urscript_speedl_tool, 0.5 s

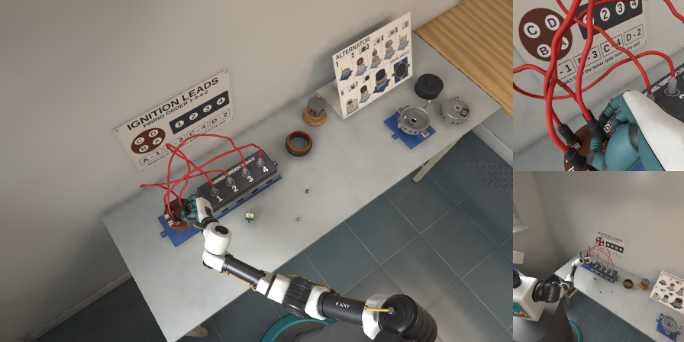R -265 1230 436, -79 59 17, 21 0 98, 5, tips 17 31 108, 19 57 108, 7 45 63, -10 43 56, -22 42 50. Base. Camera 1374, -1 90 43, 100 1 0

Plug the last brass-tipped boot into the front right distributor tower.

speedl(in_tool([-0.006, 0.001, -0.002, 0.00, 0.00, 0.00]), a=5)
rq_move(255)
set_thumb([-0.001, -0.004, 0.001])
set_index([-0.001, 0.003, 0.002])
set_middle([0.000, 0.000, 0.000])
set_ring([0.000, 0.000, -0.002])
set_little([0.000, 0.000, 0.000])
set_base([0.000, 0.000, 0.000])
